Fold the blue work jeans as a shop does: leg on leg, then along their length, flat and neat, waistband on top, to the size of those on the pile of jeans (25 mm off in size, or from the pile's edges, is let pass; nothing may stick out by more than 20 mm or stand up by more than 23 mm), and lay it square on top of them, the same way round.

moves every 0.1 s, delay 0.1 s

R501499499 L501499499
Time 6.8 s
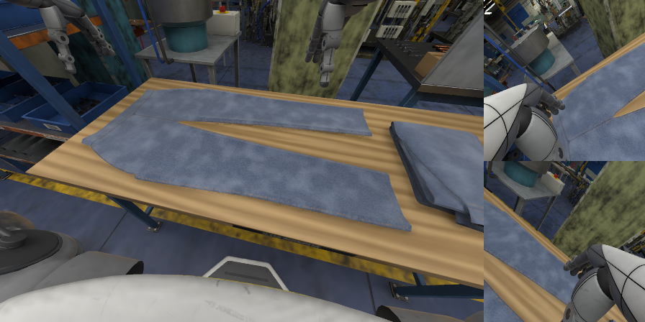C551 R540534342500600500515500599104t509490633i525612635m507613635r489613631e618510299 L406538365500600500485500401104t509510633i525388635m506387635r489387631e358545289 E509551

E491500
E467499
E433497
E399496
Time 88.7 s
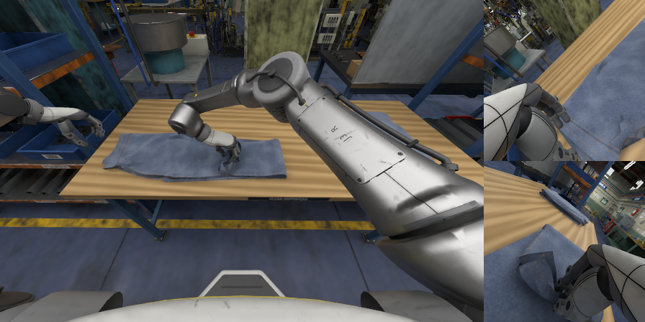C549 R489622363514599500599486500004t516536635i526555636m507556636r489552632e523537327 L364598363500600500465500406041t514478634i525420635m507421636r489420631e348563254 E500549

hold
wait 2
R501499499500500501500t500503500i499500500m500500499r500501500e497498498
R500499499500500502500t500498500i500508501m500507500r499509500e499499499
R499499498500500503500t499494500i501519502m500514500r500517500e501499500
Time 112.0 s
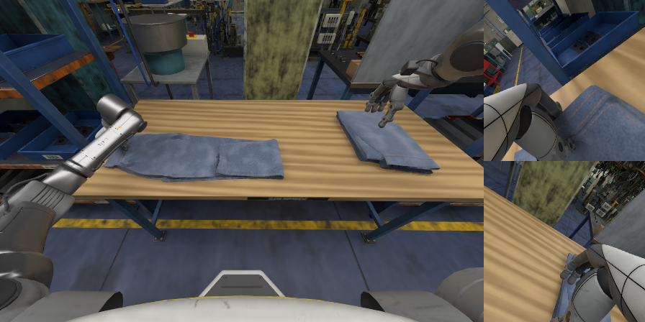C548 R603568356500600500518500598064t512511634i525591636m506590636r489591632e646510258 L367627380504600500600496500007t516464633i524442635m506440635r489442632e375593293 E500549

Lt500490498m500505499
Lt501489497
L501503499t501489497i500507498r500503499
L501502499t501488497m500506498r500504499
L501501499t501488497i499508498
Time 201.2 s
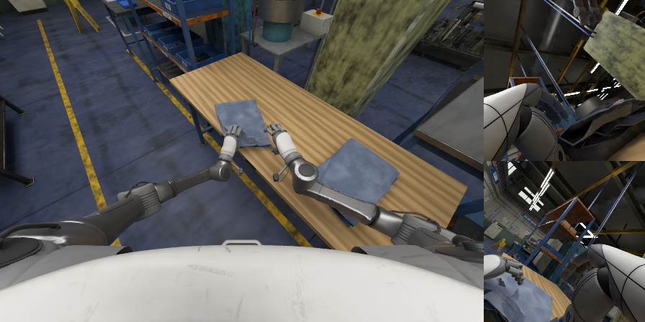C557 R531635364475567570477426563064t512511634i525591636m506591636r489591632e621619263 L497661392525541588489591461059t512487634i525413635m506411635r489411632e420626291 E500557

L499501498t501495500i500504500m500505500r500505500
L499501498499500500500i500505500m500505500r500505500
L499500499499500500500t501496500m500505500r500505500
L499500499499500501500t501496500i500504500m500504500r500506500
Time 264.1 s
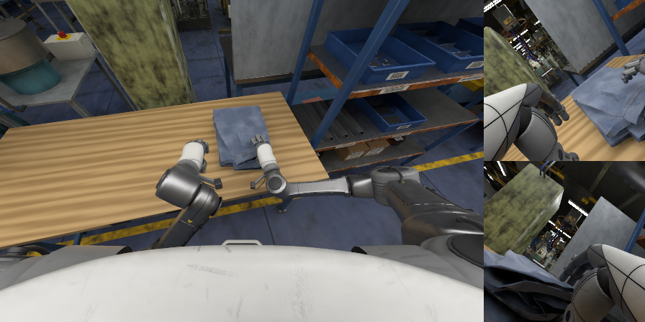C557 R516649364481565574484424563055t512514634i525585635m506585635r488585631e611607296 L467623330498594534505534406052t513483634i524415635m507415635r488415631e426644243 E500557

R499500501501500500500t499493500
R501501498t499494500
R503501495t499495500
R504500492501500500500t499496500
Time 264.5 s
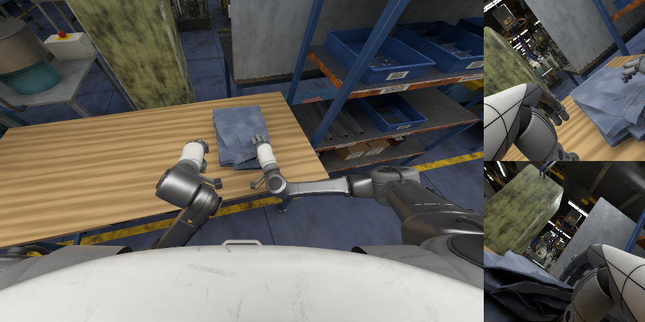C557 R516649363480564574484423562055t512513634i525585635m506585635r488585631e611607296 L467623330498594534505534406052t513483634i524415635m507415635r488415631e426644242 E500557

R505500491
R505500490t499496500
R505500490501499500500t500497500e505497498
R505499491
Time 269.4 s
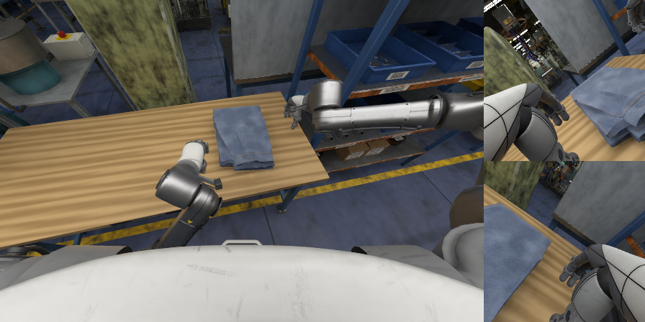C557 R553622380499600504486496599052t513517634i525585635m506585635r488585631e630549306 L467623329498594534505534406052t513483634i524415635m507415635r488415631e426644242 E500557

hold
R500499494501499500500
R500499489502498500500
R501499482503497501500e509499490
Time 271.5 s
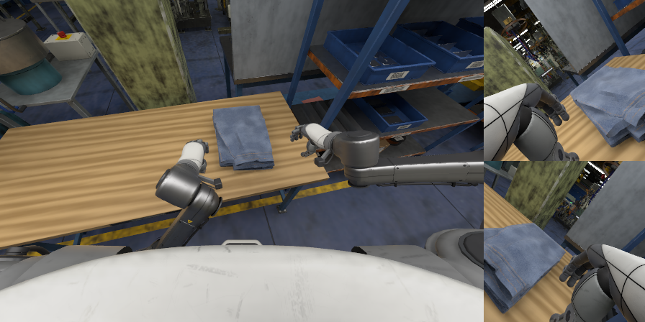C557 R556623345491597523465475590052t513517634i525585635m506585635r488585631e647553279 L467623329498594534505534406052t513483634i524415635m507415635r488415631e426644242 E500557

Rt506535498i502535494m500522503r500513501
Rt511560488i503554482m500547497r498537497
Rt515573467i503550475m499565480r495555485
Rt511552471i502529481r494547481
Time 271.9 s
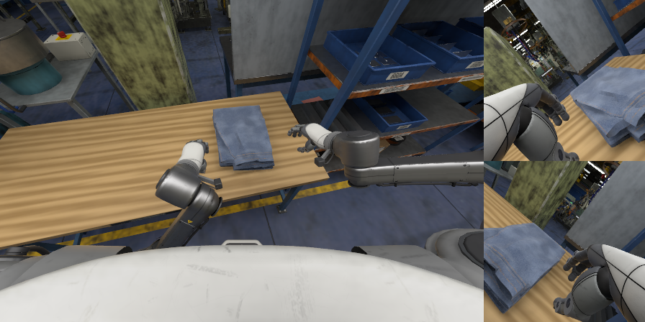C557 R556622345491597523465475591049t519550633i527621629m506610638r488602633e647553279 L467623329498594534504534406052t513483634i524415635m507415635r488415631e426644242 E500557

Rt506526481i501512490m499525484r495533477
Rt501506495i500507492m499511490
Rt501505495i500505494m499508492
hold
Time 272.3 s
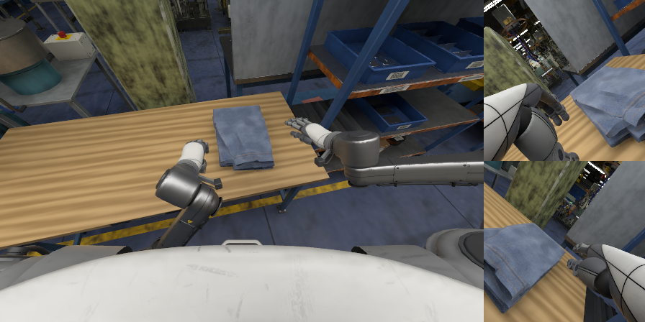C557 R556622345491597523465475591039t529601605i529652609m505660616r482654608e647553279 L467623329498594534505534406052t513483634i524415635m507415635r488415631e426644242 E500557

R495501500
R491503501501501500500m500501499
R485506503502502500500
R479509504502503500500
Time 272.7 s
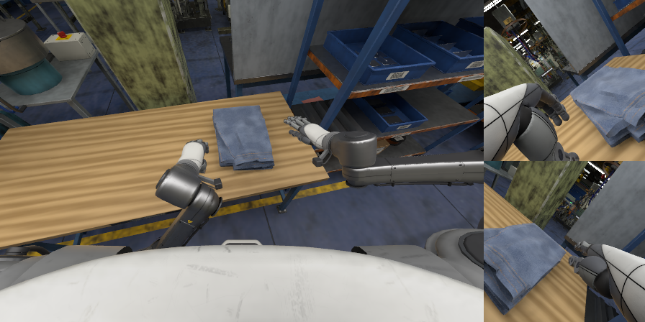C557 R554623346491597523466475591039t530605601i529655605m504665610r481656605e646555281 L467623330498594534505534406052t513483634i524415635m507415635r488415631e426644242 E500557

R474512505503503501500
R471513506504504501500
R471514506504504501500e476532525
R470513506503504500500
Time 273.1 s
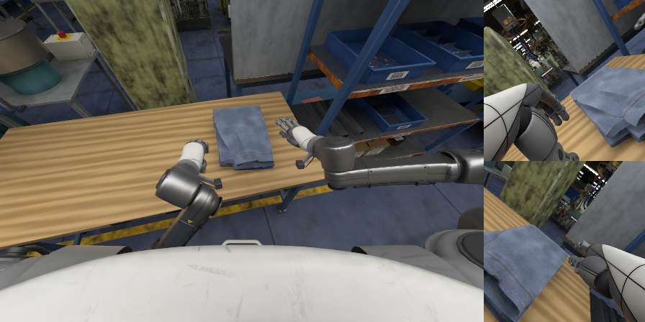C557 R546627348491596527470472591039t530605601i529655605m504666610r481656605e640567289 L467623329498594534505534406052t513483634i524415635m507415635r488415631e426644242 E500557

R470513506504504500500
R470513506504504501500
R471514506504504501500
R471514506504503501500e470527516
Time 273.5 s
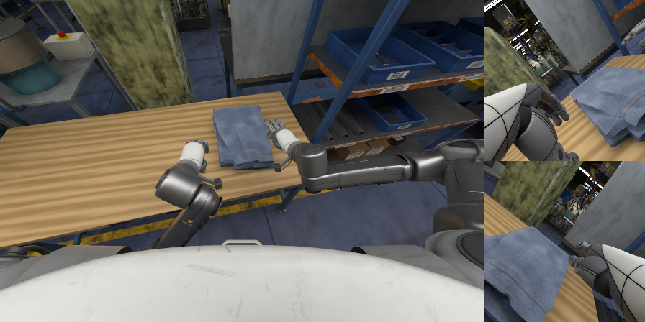C557 R533634351492594533476466591039t530605601i529655605m504666610r481656605e629580298 L467622329498594534505534406052t513483634i524415635m507415635r488415631e426644242 E500557

R470514506504504501500e469525516
R471514506504504501500
R473516505503504500500
R476519505504503500500
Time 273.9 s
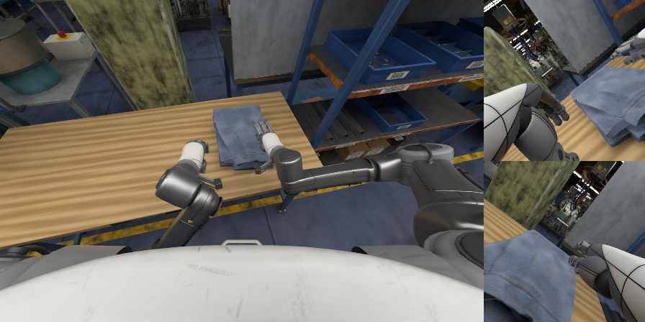C557 R521640355492592538482461591039t530605601i529655605m504666610r481656605e617591304 L467622329498594534505534406052t513483634i524415635m507415635r488415631e426644242 E500557

R478522504504503501500
R482525503504502501500e477521499
R487525501503502501500e482517498
R492523500503501500500e487513497
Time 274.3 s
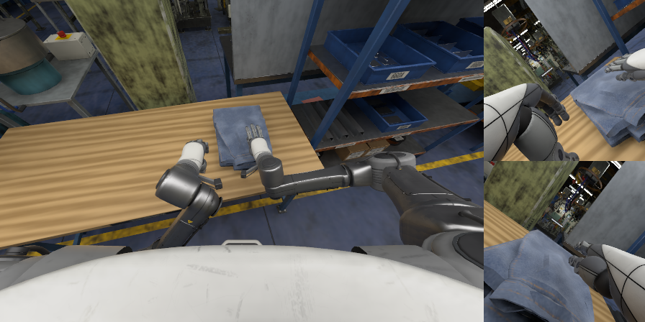C557 R512649357494590542486457589039t530605601i529655604m504666610r481656605e606602304 L467623329498594534505534406052t513483634i524415635m507415635r488415631e426644242 E500557

R496518499
R499513500
R500510499
R500509499
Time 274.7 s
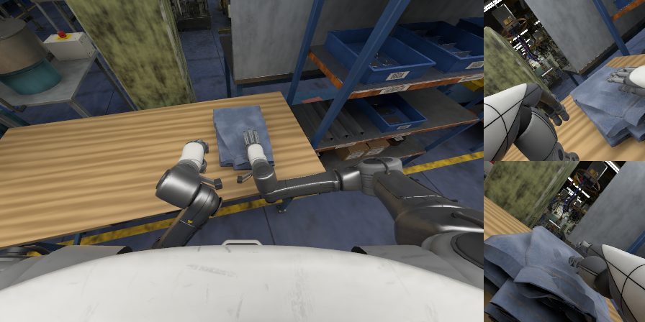C557 R510657358494589545487455588039t530605601i529655604m504666610r481656605e602606303 L467623329498594534505534406052t513483634i524415635m507415635r488415631e426644242 E500557

R500508499
R500507499
R500506499
R500506499
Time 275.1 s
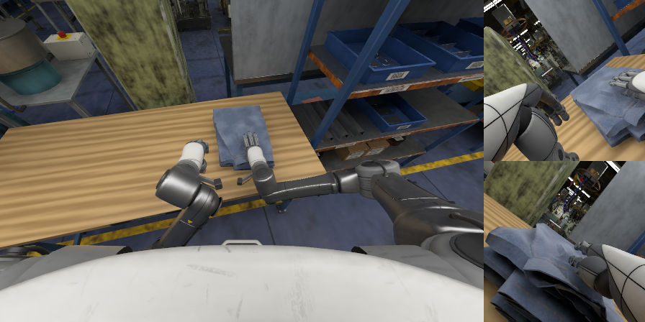C557 R510661357494589545487455588039t531605601i529655604m504666610r481656605e602608302 L467623329498594534505534406052t513483634i524415635m507415635r488415631e426644242 E500557

R500504499
R500503499t500499501
hold
Rt499498503
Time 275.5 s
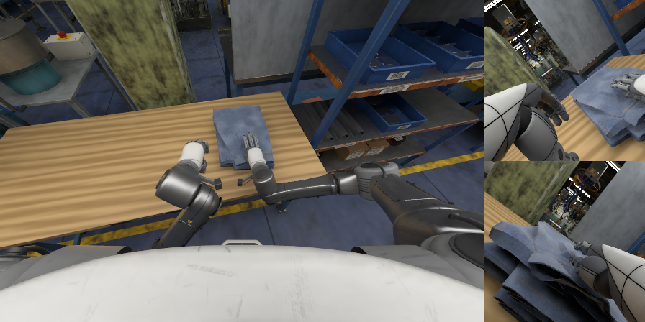C557 R510663358494589545487455588038t531606599i529655604m504666610r481656605e602609301 L467623329498594534505534406052t513483634i524415635m507415635r488415631e426644242 E500557

Rt499497503
Rt499497503
hold
Rt500499502
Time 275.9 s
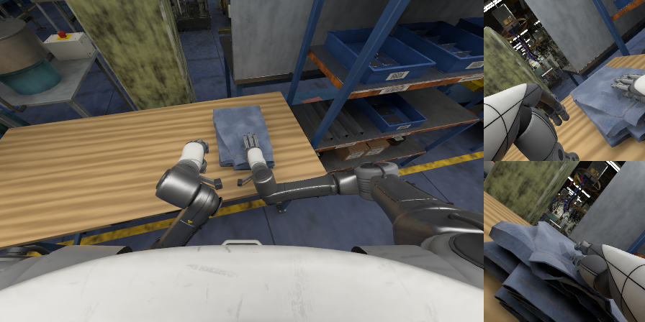C557 R510663358494589545487455588039t531605600i529655604m504666610r481656605e601609301 L467623329498594534505534406052t513483634i524415635m507415635r488415631e426644242 E500557

Rt500499501
Rt499496504
hold
hold
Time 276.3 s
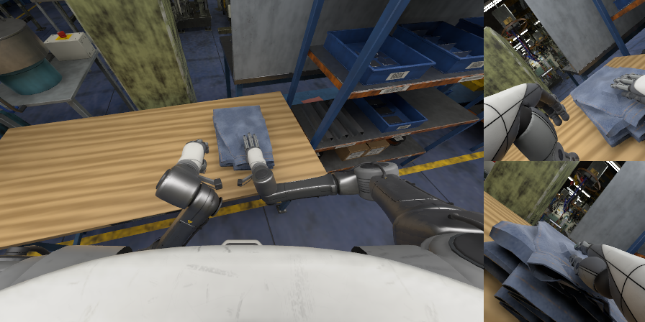C557 R510663357494589545487455588039t531606599i529655604m504666610r481656605e602609301 L467623329498594534505534406052t513483634i524415635m507415635r488415631e426644242 E500557

hold
R500502500t499497504
R500504499
R500505499e498500502
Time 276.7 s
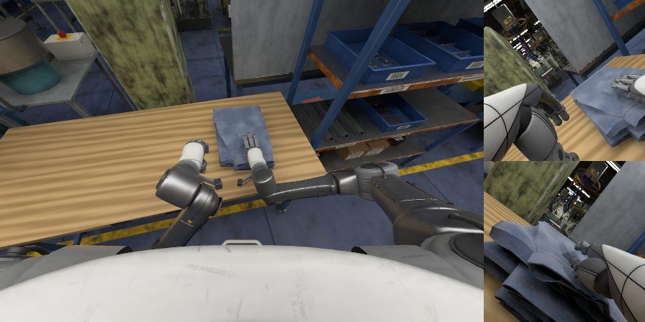C557 R510664358494589545487455588040t530604601i529655604m504666610r481656605e601609301 L467623329498594534505534406052t513483634i524415635m507415635r488415631e426644242 E500557

R500505499
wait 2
Rt499495506
hold
Rt498494507
hold
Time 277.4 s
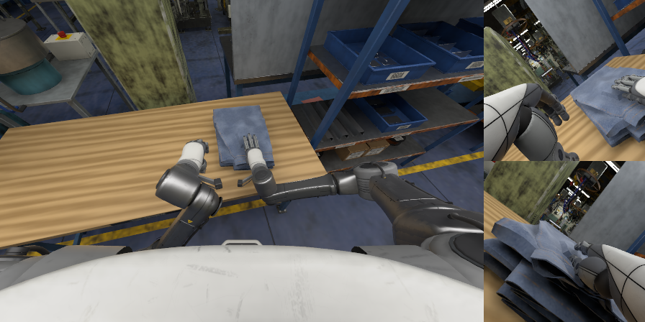C557 R510664358494589545487454588038t531606599i529655604m504666610r481656605e601609302 L467623330498594534505534406052t513483634i524415635m507415635r488415631e426644242 E500557

hold
Rt498493508
R500498499
R500494499
R500489499
R499485500
R497483505499501500500e498492508
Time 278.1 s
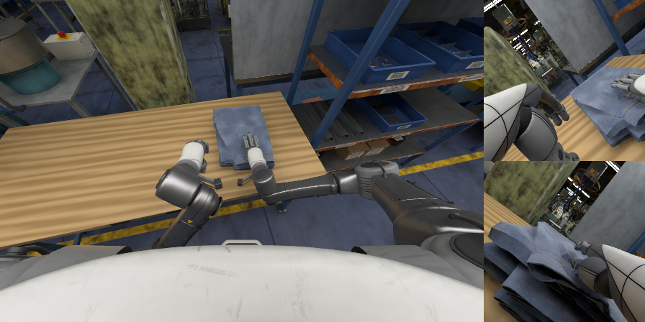C557 R510662358494589545487455588042t530602604i529655604m504666610r481656605e602608302 L467623329498594534505534406052t513483634i524415635m507415635r488415631e426644242 E500557

R496483512500502500500t500499501e494492511
R493486522499503500500t500502498e490492514
R491491529t501504495e486492515
R491496533499502500500t501504495e484492515
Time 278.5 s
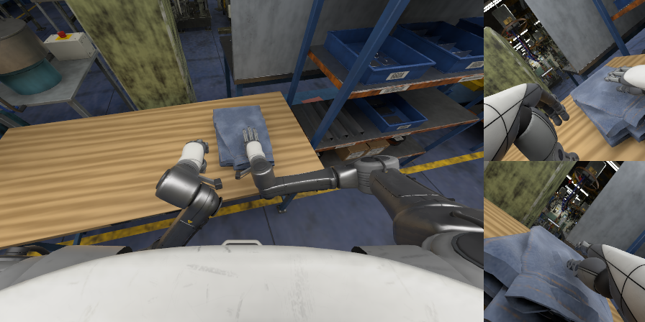C557 R509656363495590544490456589044t529600606i529655604m504666610r481656605e600605306 L467623329498594534505534406052t513483634i524415635m507415635r488415631e426644242 E500557

R493500533500502500500t501503497e484495513
R495504527500502500500e486498509
R496507519e489500505
R498509510
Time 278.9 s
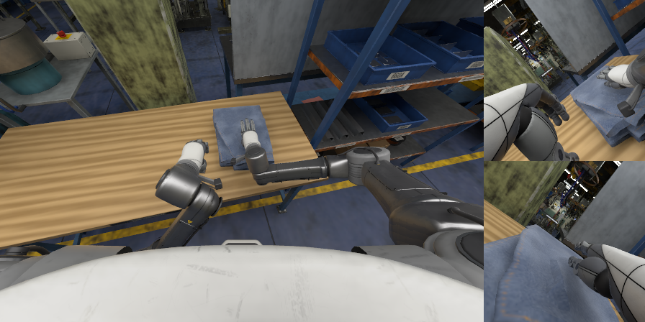C557 R506656376496590543492457590040t530604602i529655604m504666610r481656605e594603311 L467623329498594534505534406052t513483634i524415635m507415635r488415631e427644242 E500557

R499512503
R500512499
R500510498
R501509499
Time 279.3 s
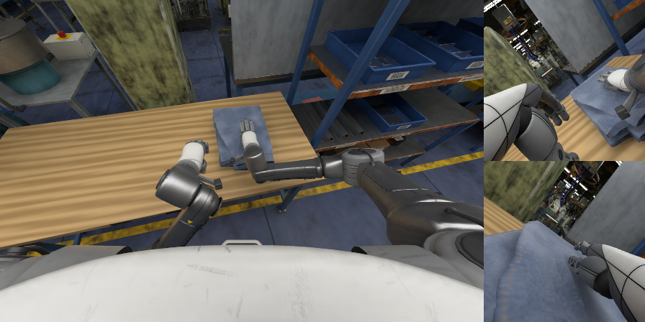C557 R505661379496590543492457590040t530605601i529655604m504666610r481656605e592605310 L467623329498594534505534406052t513483634i524415635m507415635r488415631e426644242 E500557

R500508499
R500506499
R500504499
Rt499498502
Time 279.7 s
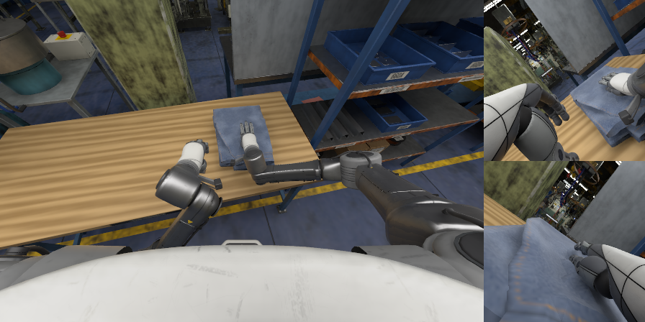C557 R505664379496590543492457590038t531606599i529655604m504666610r481656605e591606309 L467623329498594534505534406052t513483634i524415635m507415635r488415631e426644242 E500557

Rt499497503
Rt499496504
Rt499496505
Rt499496505
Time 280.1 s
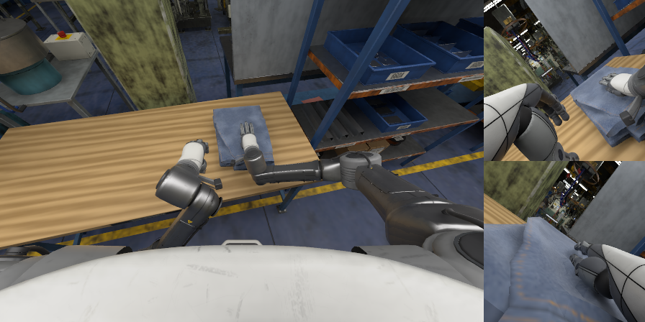C557 R506665379496590543492457590038t531606599i529655604m504666610r481656605e591607309 L467623329498594534505534406052t513483634i524415635m507415635r488415631e426644242 E500557

Rt499496506
hold
R500500499t499495505
R500496499t499494506
R500490499t499495505e502494505
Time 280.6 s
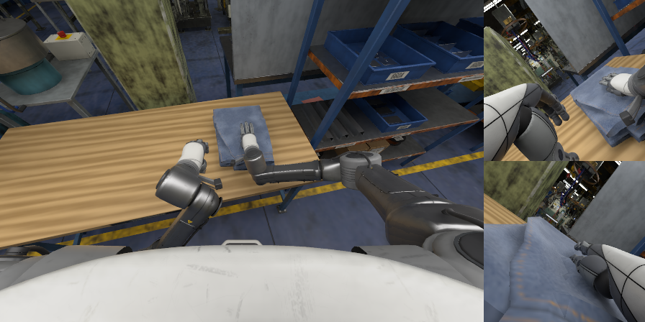C557 R506665379496590543492457590039t531605601i529655604m504666610r481656605e591607309 L467623329498594534505534406052t513483634i524415635m507415635r488415631e426644242 E500557

R500484499t499495505e503491507
R500479499t499498502e504490506
R500474499e505489506
R499472499t501503497e505488507
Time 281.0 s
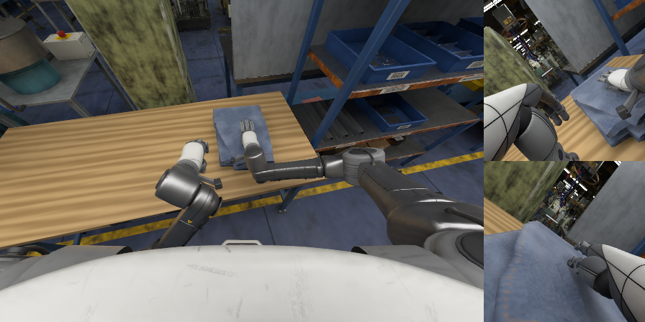C557 R506659378496590543492457590044t529600605i529655604m504666610r481656605e592604311 L467622329498594534505534406052t513483634i524415635m507415635r488415631e426644242 E500557

R500481499t501503497
R500492499t501503497
hold
hold
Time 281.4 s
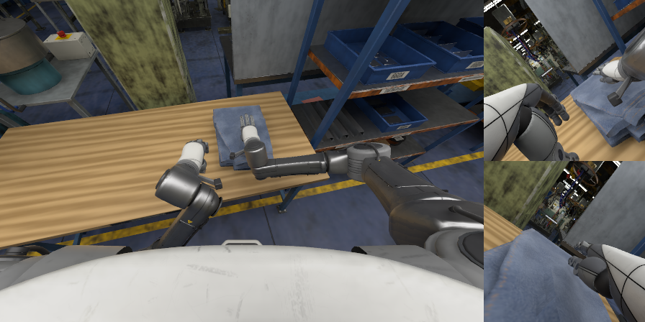C557 R506652378496590543492457590040t530604602i529655604m504666610r481656605e594600313 L467622329498594534505534406052t513483634i524415635m507415635r488415631e426644242 E500557

R508492494499498500500
R516485488498497500500
R521481485498496500500
R521482485498496499500e527483496
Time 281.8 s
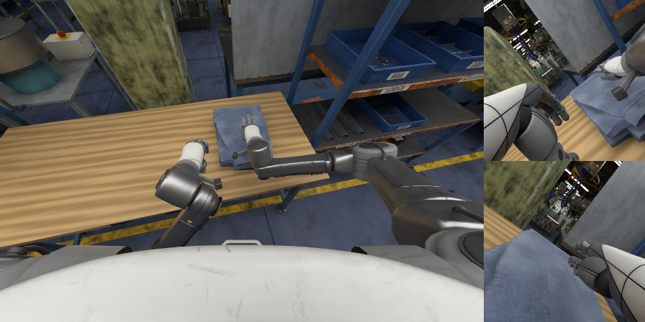C557 R509649376495591542490458590040t530604601i529655604m504666610r481656605e599598312 L467623329498594534505534406052t513483634i524415635m507415635r488415631e427644242 E500557

R520482485497496499500e526481496
R520483486497496499500e526481495
R520483486497496500500e526482493
R521484485497496500500e526480492
